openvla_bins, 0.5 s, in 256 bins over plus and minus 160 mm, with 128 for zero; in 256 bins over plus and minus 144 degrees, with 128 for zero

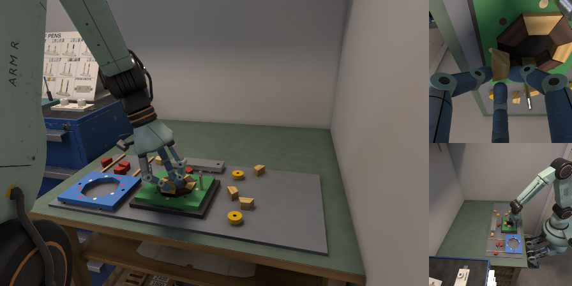R -98 89 636, 36 89 27, 72 -45 53, 16, tips 0 -18 146, 15 10 146, -10 5 144. Base. Camera 417, -4 -91 -41

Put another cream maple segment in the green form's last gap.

129 136 135 128 125 128 2 128 128 128 128 128 128 128 128 128 128 128 128
